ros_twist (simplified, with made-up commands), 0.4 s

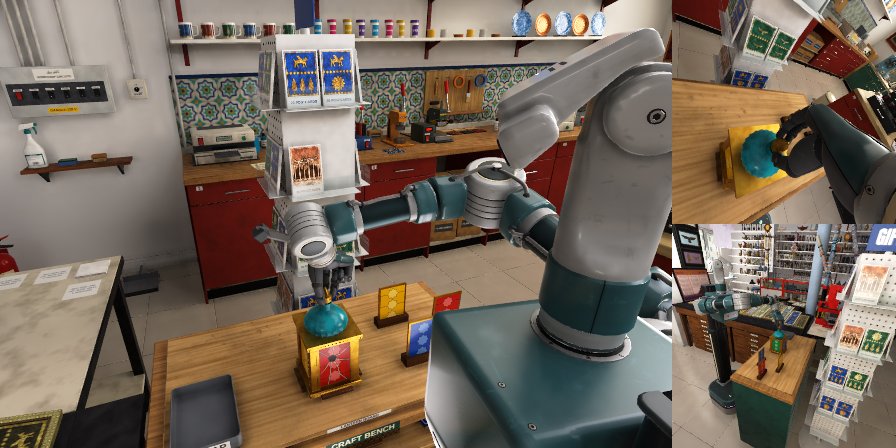R 483 181 1023, 0 0 -100, 87 -48 0, 21, tips 16 28 124, 23 64 125, 5 62 125, -10 41 58, -21 40 53. Base. Camera -198 266 1482, 91 -15 -40, -17 -99 -2

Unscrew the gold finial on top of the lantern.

twist: {linear: {x: 0.002, y: -0.001, z: 0.001}, angular: {x: 0.00, y: 0.00, z: 2.05}}
gripper: {position: 0.006}
thumb: {thumb_x: -0.001, thumb_y: 0.002, thumb_z: -0.002}
index: {index_x: 0.000, index_y: -0.004, index_z: -0.002}
middle: {middle_x: 0.001, middle_y: -0.004, middle_z: -0.003}
ring: {ring_x: -0.002, ring_y: 0.003, ring_z: -0.004}
little: {little_x: -0.001, little_y: 0.002, little_z: -0.002}
cmd_vel: {linear: {x: 0.000, y: 0.000}, angular: {z: 0.000}}
